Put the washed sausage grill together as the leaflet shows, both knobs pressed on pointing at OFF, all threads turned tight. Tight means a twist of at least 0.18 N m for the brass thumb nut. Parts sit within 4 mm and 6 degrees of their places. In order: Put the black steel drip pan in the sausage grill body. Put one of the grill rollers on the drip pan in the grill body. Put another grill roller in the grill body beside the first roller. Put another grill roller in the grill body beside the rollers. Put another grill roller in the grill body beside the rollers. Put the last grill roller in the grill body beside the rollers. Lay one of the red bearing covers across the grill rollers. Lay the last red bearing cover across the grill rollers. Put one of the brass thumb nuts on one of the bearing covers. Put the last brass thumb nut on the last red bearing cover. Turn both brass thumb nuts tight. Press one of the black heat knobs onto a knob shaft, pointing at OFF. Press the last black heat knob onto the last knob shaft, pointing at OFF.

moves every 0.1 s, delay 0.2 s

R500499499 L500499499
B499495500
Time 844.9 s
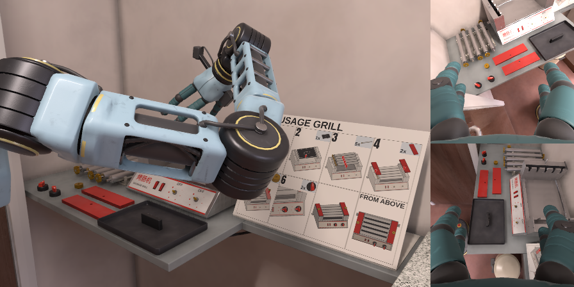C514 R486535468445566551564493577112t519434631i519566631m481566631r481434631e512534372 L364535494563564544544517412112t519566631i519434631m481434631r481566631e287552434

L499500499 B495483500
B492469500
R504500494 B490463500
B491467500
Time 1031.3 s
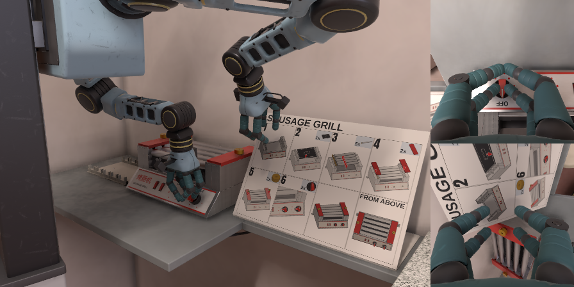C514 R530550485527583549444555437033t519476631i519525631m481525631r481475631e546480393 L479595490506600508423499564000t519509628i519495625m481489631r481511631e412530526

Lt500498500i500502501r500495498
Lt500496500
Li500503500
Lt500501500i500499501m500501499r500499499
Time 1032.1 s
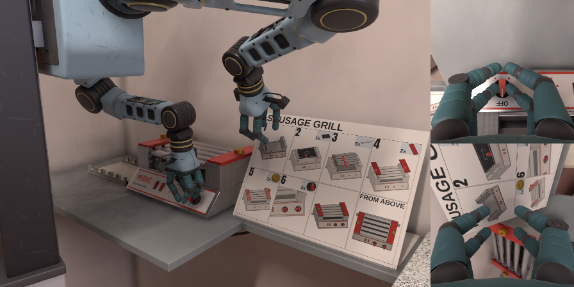C514 R530550485527583549444555437033t519476631i519525631m481525631r481475631e546480393 L479595490506600508423499564006t519512631i519489630m481487631r481513631e412530526

Li500496500
hold
hold
Lt500499500i500501500
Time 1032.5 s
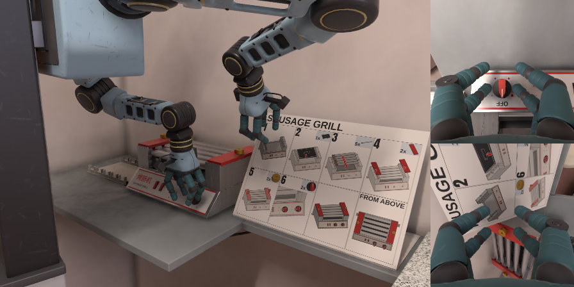C514 R530550485527583549444555437033t519476631i519525631m481525631r481475631e546480393 L479595490506600508423499564035t519526631i519474631m481475631r481525631e412530526

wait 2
L496489496
L491479494499499501500
L480472499495496502500
L468472509492492505500
L453476523489489507500
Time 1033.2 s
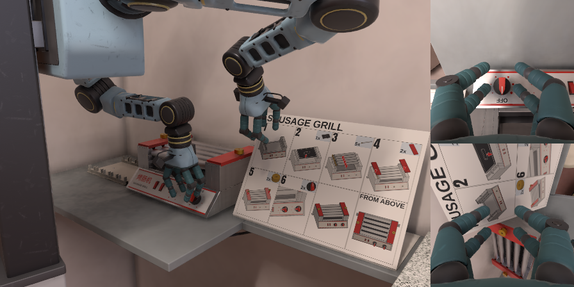C514 R530550485527583549444555437033t519476631i519525631m481525631r481475631e546480393 L478591489505600507423499563033t519525631i519475631m481475631r481525631e412530526

L442481534487487509500t500495500i500505500m500505500r500495500
L435487541487487510500i500509500
L432491543488487510500t500495500i500504500m500505500
L430494542489488509500t500495500i500504500m500505500r500495500
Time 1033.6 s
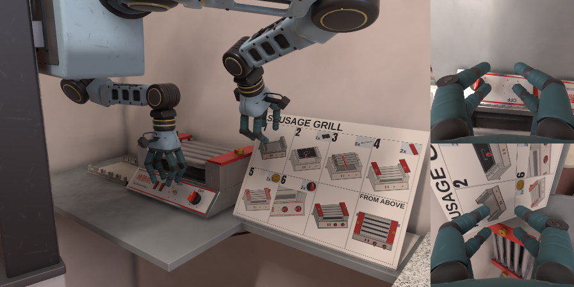C514 R530550485527583549444555437033t519476631i519525631m481525631r481475631e546480393 L463583495498600495415501553029t519523631i519477631m481476631r481523631e399524533

L429495540490490508500t500495500i500503500m500505500r500495500
L428497537490491507500t500499500i500501500m500501500r500499500
L427498535491492505500t500491496i500514495m500514495r500487495
L427499534491492504500t500499500i500502500m500502500r500498500
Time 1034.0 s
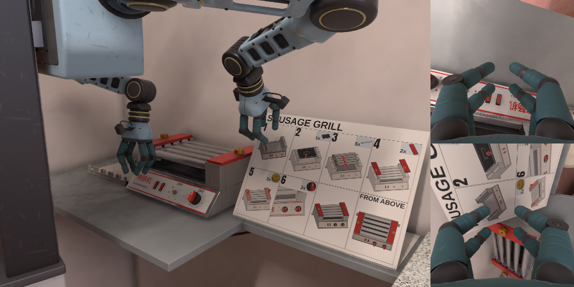C514 R530550485527583549444555437033t519476631i519525631m481525631r481475631e546480393 L439582508491598481409500542018t519517631i519482631m481482631r481518631e379504543

L426500533492492503500t500492497i500511496m500512496r500488496
L426501532492493502500t500487495i500518492m500519491r500481491
L426502532493493501500t500503501i500496502m500496502r500504502
L426502532493493501500
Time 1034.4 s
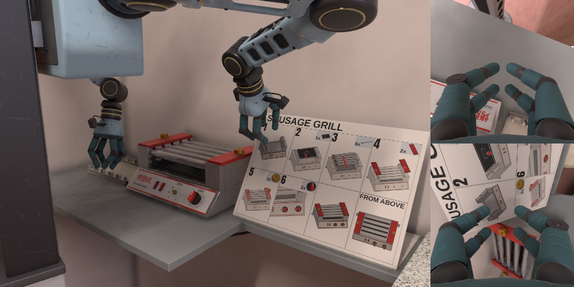C514 R530550485527583549444555437033t519476631i519525631m481525631r481475631e546480393 L415582518489594469406500534004t519511629i519490628m481490629r481510629e371476547

L425503533493493501500
L426504533493493501500
L426506533492493502500
L428509532492493503500m500499500
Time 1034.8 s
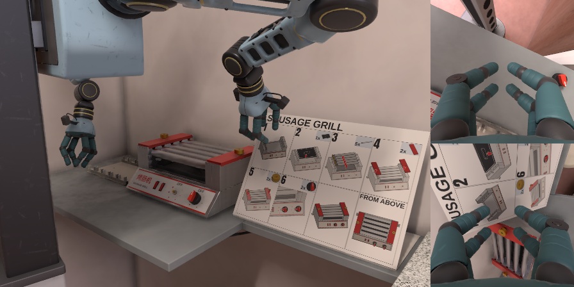C514 R530550485527583549444555437033t519476631i519525631m481525631r481475631e546480393 L389583528491591460403502526012t519515631i519486631m481486631r481514631e372460546

L431511530492493503500
L444514523492494503500
L459516514493495503500
L477512505
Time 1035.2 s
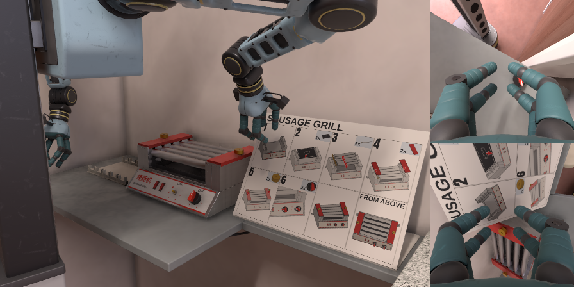C514 R529550485527583549444555437033t519476631i519525631m481525631r481475631e546480393 L365586538493587451401501517014t519515631i519485631m481484631r481515631e369463545

L490507500498498502500
hold
L500500498500500501500
hold
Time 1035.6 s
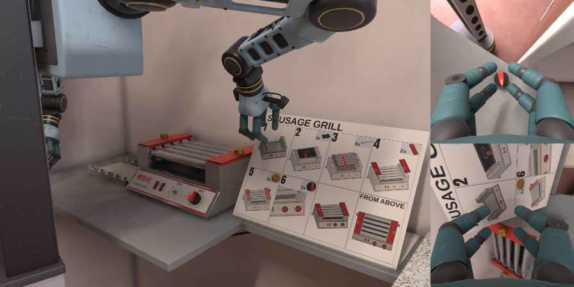C514 R530550485527583548444555437033t519476631i519525631m481525631r481475631e546480393 L357590541493584446401500513014t519515631i519485631m481484631r481515631e368471545

hold
hold
hold
hold
L500499498
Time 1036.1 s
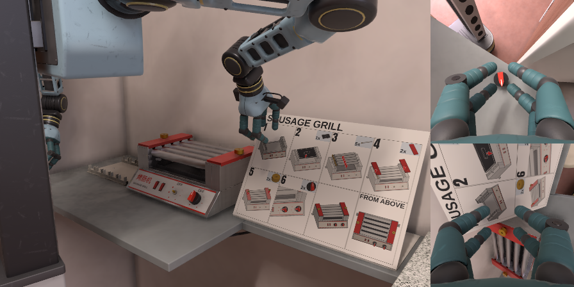C514 R530550485527583548444555437033t519476631i519525631m481525631r481475631e546480393 L357590541493584446401500513014t519515631i519485631m481484631r481515631e368472545

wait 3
L500509495
L500517492
L500522490
L499522491
L499519492
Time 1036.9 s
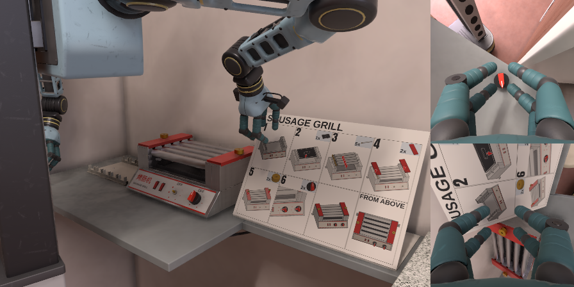C514 R530550485527583548444555437033t519476631i519525631m481525631r481475631e546480393 L357592540493584446401500513014t519515631i519485631m481484631r481515631e368474545

L499515493
L499509495
L500505497
hold
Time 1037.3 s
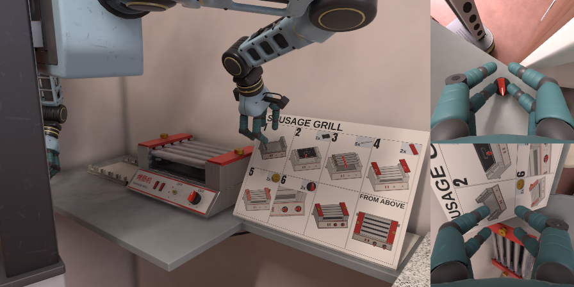C514 R530550485527583548444555437033t519476631i519525631m481525631r481475631e546480393 L357599537493584446401500513014t519516631i519485631m481484631r481515631e368480545

L500500499t500496500i500505500m500505500r500495500
hold
Lt500496500i500505500m500505500r500495500
Lt500496500i500505500m500499500r500494500
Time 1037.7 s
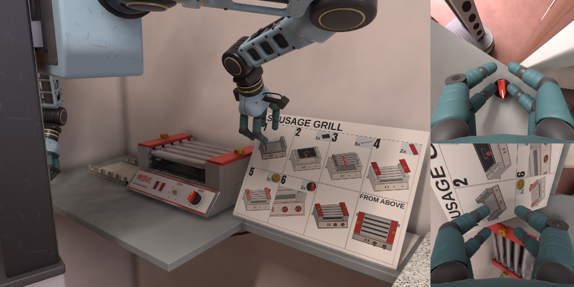C514 R530550485527583548444555437033t519476631i519525631m481525631r481475631e546480393 L357600537493584446401500513013t519515631i519485631m481485631r481515631e368481544

Lt500496500i500505500r500499499
Lt500496500i500505500m500499499r500500499
Lt500496500i500504500
Lt500496500
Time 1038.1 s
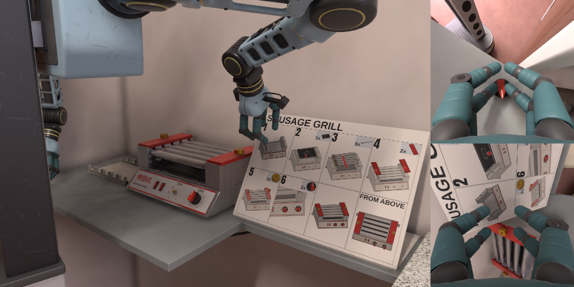C514 R530550485527583548444555437033t519476631i519525631m481525631r481475631e546480393 L357600537493584446401500513002t519510631i519492631m481486632r481511632e368481544

Lt500492496i500513493m500515494r500485494
Lt500488493i500520488m500521490r500478490
Lt500496497i500510495m500511496r500489496
Lt500500499i500503499m500504499r500496499
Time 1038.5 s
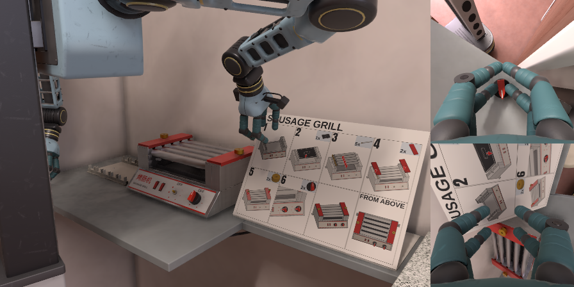C514 R530550485527583548444555437033t519476631i519525631m481525631r481475631e546480393 L357600537493584446401500513000t519506631i519494631m481487631r481511631e368481544

Lt500501500i500502499
hold
Li500502498
L500493499
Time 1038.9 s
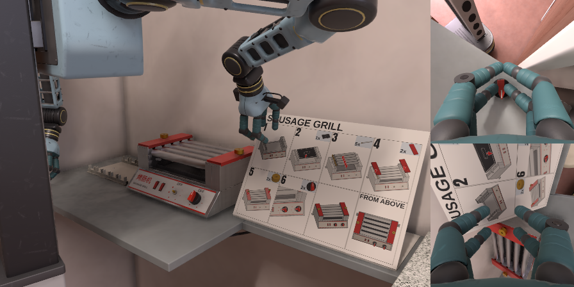C514 R530550485527583548444555437033t519476631i519525631m481525631r481475631e546480393 L357600537493584446401500513000t519508630i519495631m481487631r481510631e368481544

L501482499501500499500
L510471499504502499500i500503499
L525463498507506500500t500498499
L545462497511509501500
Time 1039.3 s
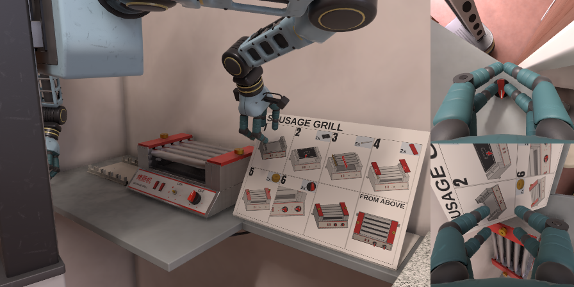C514 R530550485527583548444555437033t519476631i519525631m481525631r481475631e546480393 L357598537493584446401500513000t519508630i519494630m481487631r481510631e368479545

L563465495513511503500
L576471493513512503500
L583477489513513503500t500498500i500504499
L584483485513513501500
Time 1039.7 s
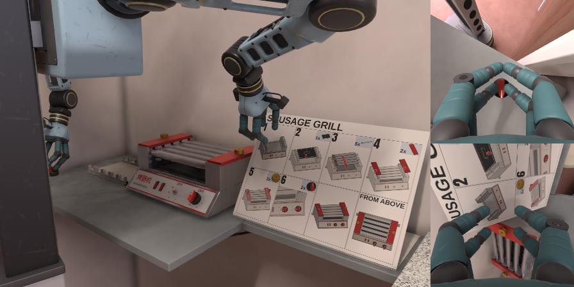C514 R529550485527583548444555437033t519476631i519525631m481525631r481475631e546480393 L369587537487589456402496521000t519508630i519494630m481487631r481510631e370463545

L583489479513514499500
L581494472513514496500
L578498466513515494500
L576502461513515491500
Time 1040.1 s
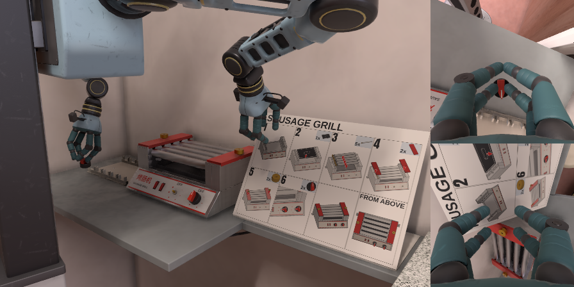C514 R530550485527583548444555437033t519476631i519525631m481525631r481475631e546480393 L397580534478593472407489536000t519508631i519495631m481487631r481510631e372462547

L574506457513515488500
L572510453514515487500e514591484
L570513449514515486500
L568516447515515486500
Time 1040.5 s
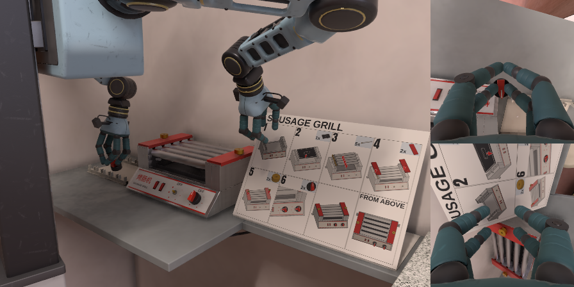C514 R530550485527583548444555437033t519476631i519525631m481525631r481475631e546480393 L422581523482598489414489550000t519508631i519495631m481487631r481510631e372484546

L566519447515515485500
L559521454515514487500
L547521466513513490500
L531516479510510493500
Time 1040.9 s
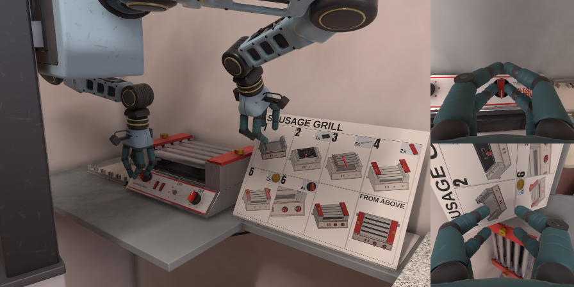C514 R530550485527583548444555437033t519476631i519525631m481525631r481475631e546480393 L446586508496600508422492562000t519508631i519495631m481487631r481510631e382514537

L515511489
hold
hold
L499501500500501500500
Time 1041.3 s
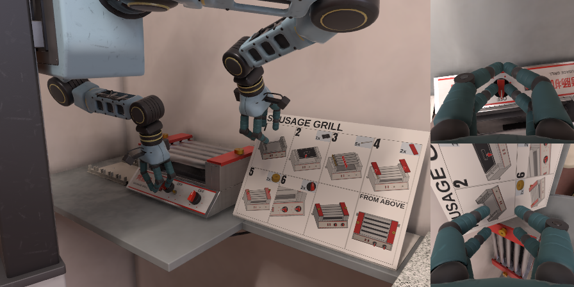C514 R530550485527583549444555437033t519476631i519525631m481525631r481475631e546480393 L460591501507598521429490570000t519508631i519495631m481487631r481510631e392526529

L499500500
hold
hold
L499501501500497496500
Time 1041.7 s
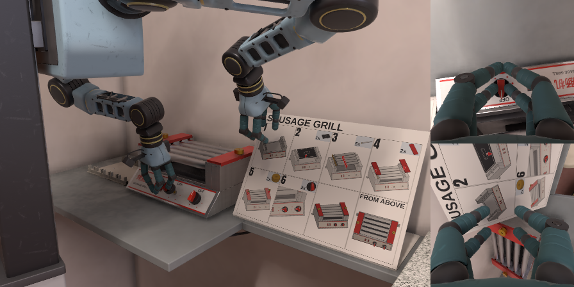C514 R530550485527583549444555437033t519476631i519525631m481525631r481475631e546480393 L460592500507597521430490571000t519508631i519495631m481487631r481510631e392526528

L500503502499495493500
L500505503499495493500
L502505503
L502505503
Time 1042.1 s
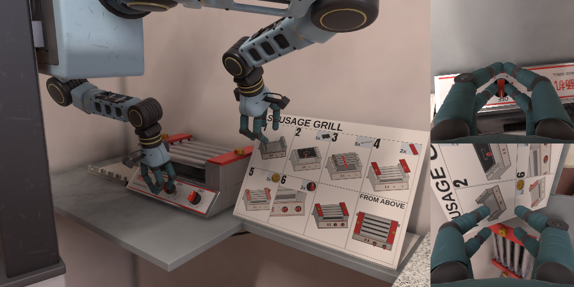C514 R530550485527583549444555437033t519476631i519525631m481525631r481475631e546480393 L460593501511597521427493568000t519508631i519495631m481487631r481510631e391526529

L503505503
L503504503
L502504503
L502504503
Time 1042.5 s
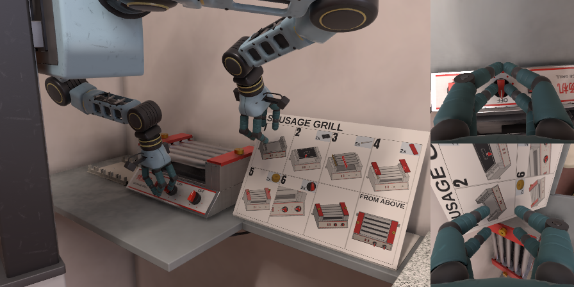C514 R530550485527583549444555437033t519476631i519525631m481525631r481475631e546480393 L461595502513597521426496567000t519508631i519495631m481487631r481510631e390525529

L502504503
L502503502
hold
hold
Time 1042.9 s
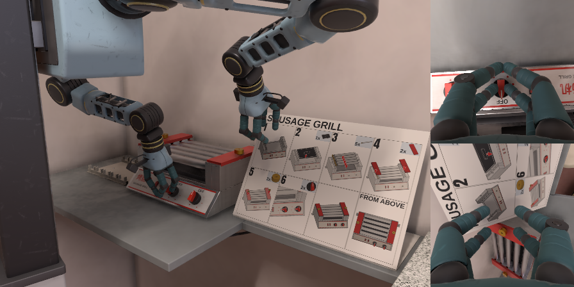C514 R530550485527583549444555437033t519476631i519525631m481525631r481475631e546480393 L462596503513597521426496567000t519508631i519495631m481487631r481510631e390526529

L499500499
hold
hold
hold
hold
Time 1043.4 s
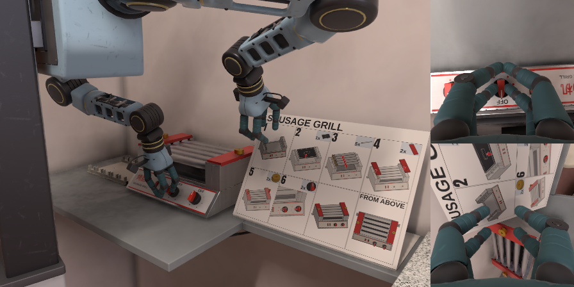C514 R530550485527583549444555437033t519476631i519525631m481525631r481475631e546480393 L462596503513597521426496567000t519508631i519495631m481487631r481510631e391526529

hold
L500501501
L501502502
L502504503
L503505504
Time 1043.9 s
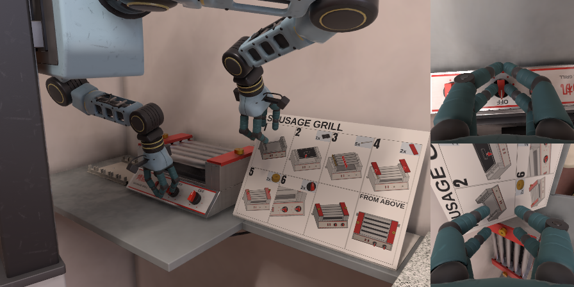C514 R530550485527583549444555437033t519476631i519525631m481525631r481475631e546480393 L462596503513597521426496567000t519508631i519495631m481487631r481510631e391526529

L504506505
L504506506
L505507506
L505507507
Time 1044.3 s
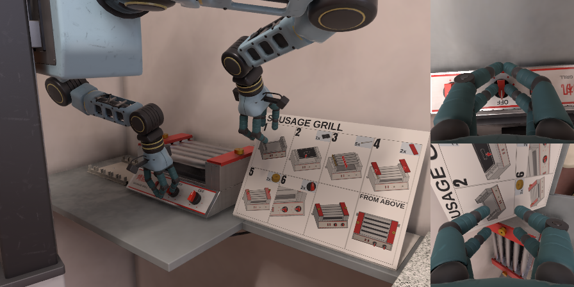C514 R529550485527583549445555438033t519476631i519525631m481525631r481475631e546480393 L462596503513597521426496567000t519508631i519495631m481487631r481511631e391526529

hold
hold
hold
L506510508
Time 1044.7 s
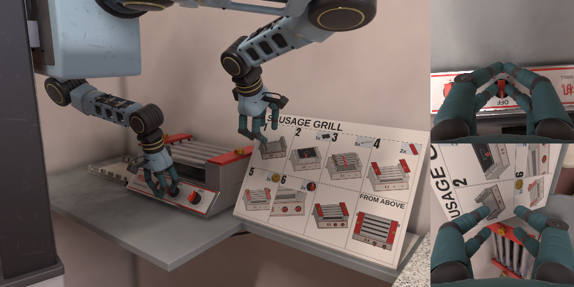C514 R529549484527583549445555438033t519476631i519525631m481525631r481475631e546480393 L463597503514597521426496567000t519508631i519495631m481487630r481511630e391526529

L507511510
L508511510
L507511510
hold
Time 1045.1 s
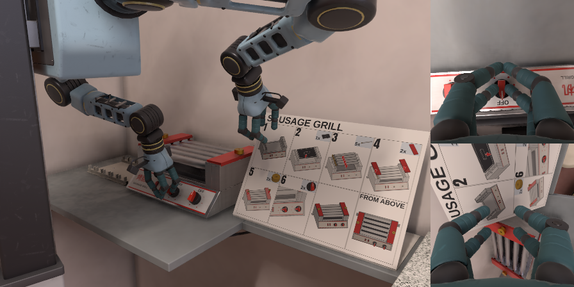C514 R529549484527583549445555438033t519476631i519525631m481525631r481475631e546480393 L463597503514597522426496567000t519508631i519495631m481488630r481511630e391526529

hold
L505508508
L503505506
L501502503
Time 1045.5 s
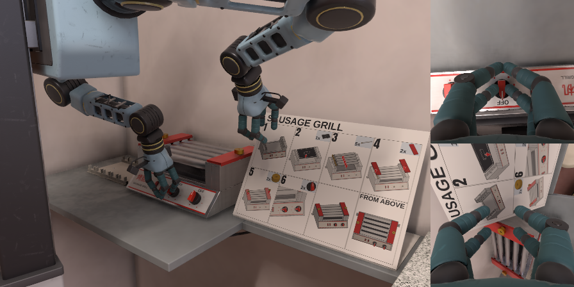C514 R529549484527583549445555438033t519476631i519525631m481525631r481475631e546480393 L463597503514597522426496567000t519508631i519495631m481488630r481511630e391526529

L500499501
L499499500
L499498499
hold
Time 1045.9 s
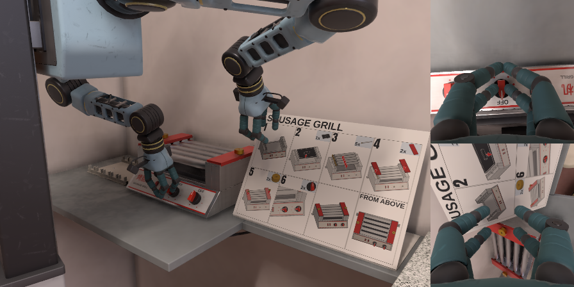C514 R530550485527583549444555437033t519476631i519525631m481525631r481475631e546480393 L463597503513597521426496567000t519508631i519495631m481488630r481511631e391526529

L499499499
hold
hold
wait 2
Lt500500499i500502498m500503498r500497498
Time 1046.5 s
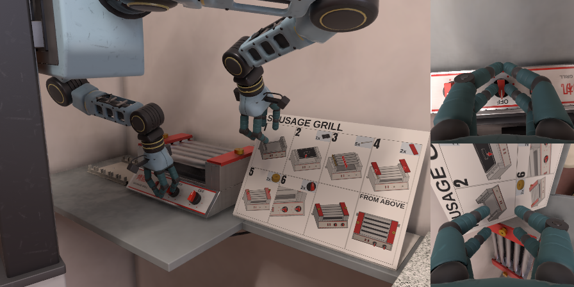C514 R530550485527583549444555437033t519476631i519525631m481525631r481475631e546480393 L463596503513597521426496567000t519508631i519495631m481487631r481511631e391526529

Lt500507500i500493500m500497499r500504499
Lt500514500i500484500m500490500r500512500
Lt500516501i500481501m500489501r500514501
Lr500511501
Lm500495500r500506500
hold
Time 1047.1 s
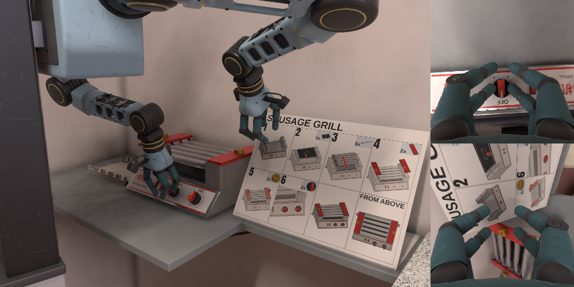C514 R530550485527583549444555437033t519476631i519525631m481525631r481475631e546480393 L462596503513597521426496567020t519520631i519483631m481480631r481519631e391526529

hold
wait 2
L496491496t500501500i500499500m500499500r500501500
L493482493500499500500
L490471491499495499500m500499500
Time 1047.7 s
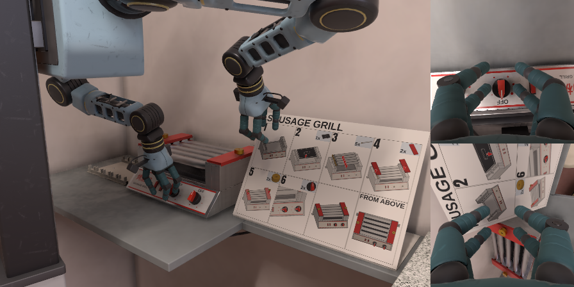C514 R530550485527583549444555437033t519476631i519525631m481525631r481475631e546480393 L462596503513597521426496567034t519525631i519475631m481475631r481525631e391526529

L489465491498489498500
L491460488497483497500
L493457486496479497500
L495454488496474496500
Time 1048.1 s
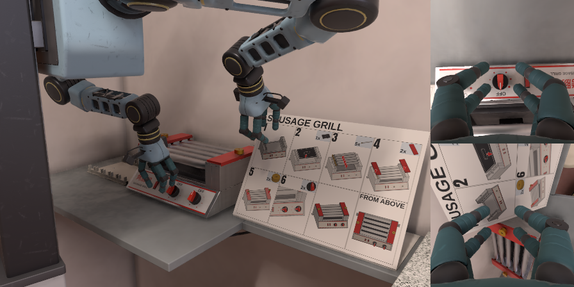C514 R530550485527583549444555437033t519476631i519525631m481525631r481475631e546480393 L460588501513597520423497563035t519526631i519474631m481475631r481526631e388524529

L496454493497472495500
L496463498498474494500
L497475501499479495500
L497487501499487497500
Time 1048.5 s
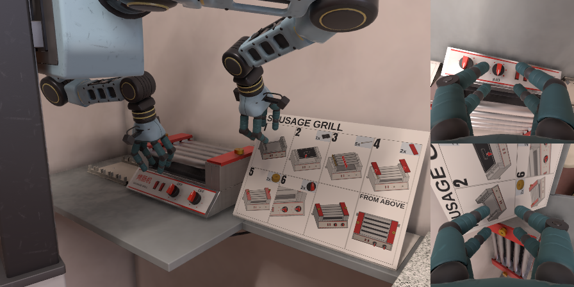C514 R530550485527583549444555437033t519476631i519525631m481525631r481475631e546480393 L458574497512597520409503541035t519526631i519474631m481474631r481526631e387526527

hold
L499498500500497499500
hold
hold
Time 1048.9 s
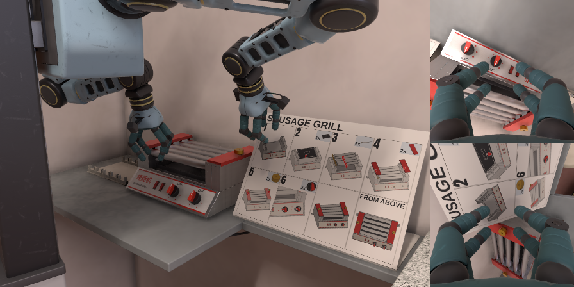C514 R530550485527583549444555437033t519476631i519525631m481525631r481475631e546480393 L458567498513597520403508523035t519526631i519474631m481474631r481526631e386526525

hold
L499500499
hold
hold
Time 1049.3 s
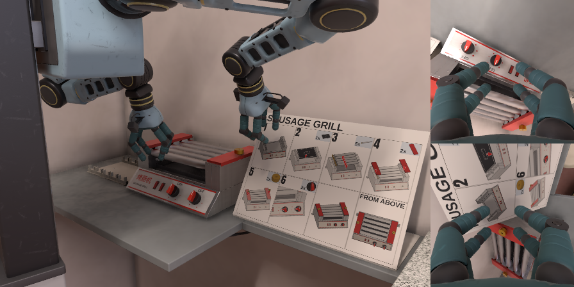C514 R530550485527583549444555437033t519476631i519525631m481525631r481475631e546480393 L458567498513597521403509522035t519526631i519474631m481474631r481526631e386526525

hold
hold
hold
hold
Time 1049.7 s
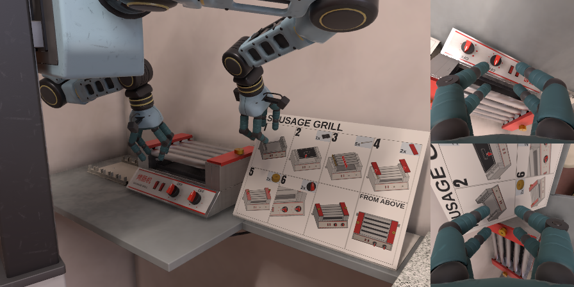C514 R530550485527583549444555437033t519476631i519525631m481525631r481475631e546480393 L458567498513597521403508522035t519526631i519474631m481474631r481526631e386526525

hold
hold
hold
hold
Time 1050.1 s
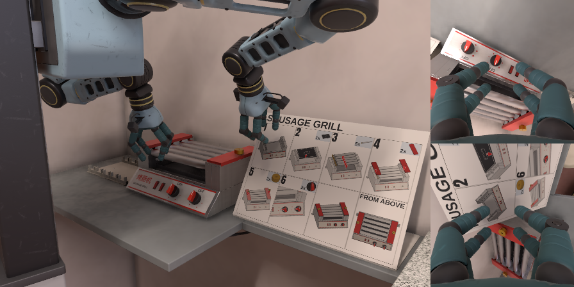C514 R530550485527583549444555437033t519476631i519525631m481525631r481475631e546480393 L458567498513597521403508522035t519526631i519474631m481474631r481526631e386526525

done
